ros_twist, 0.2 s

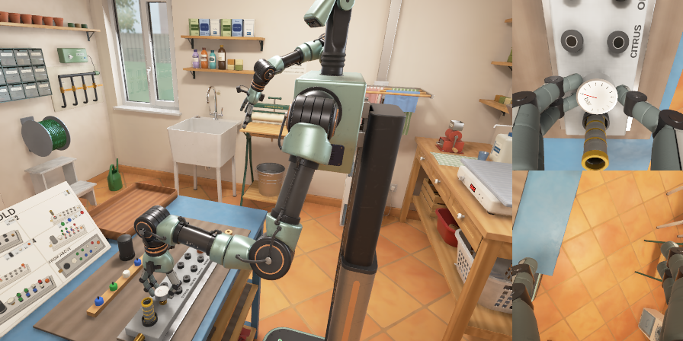R 433 -369 444, 41 -15 -90, 32 -90 29, 126, tips 0 -75 146, 12 74 147, -12 74 147. L 435 356 86, 0 -1 -100, -100 3 0, 34, tips 0 26 146, 12 -24 147, -12 -25 146. Base. Camera 14 901 745, 25 -89 -39, -96 -28 3

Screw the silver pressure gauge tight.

right_twist: {linear: {x: -0.002, y: 0.000, z: 0.001}, angular: {x: 0.00, y: 0.00, z: 0.00}}
right_gripper: {position: 0.126}
right_thumb: {thumb_x: 0.000, thumb_y: 0.000, thumb_z: 0.000}
right_index: {index_x: 0.000, index_y: 0.000, index_z: 0.000}
right_middle: {middle_x: 0.000, middle_y: 0.000, middle_z: 0.000}
left_twist: {linear: {x: -0.003, y: 0.001, z: 0.000}, angular: {x: 0.04, y: -0.01, z: -2.06}}
left_gripper: {position: 0.019}
left_thumb: {thumb_x: 0.000, thumb_y: -0.010, thumb_z: -0.005}
left_index: {index_x: 0.000, index_y: 0.006, index_z: 0.000}
left_middle: {middle_x: 0.000, middle_y: 0.008, middle_z: -0.004}
cmd_vel: {linear: {x: 0.000, y: 0.000}, angular: {z: 0.00}}
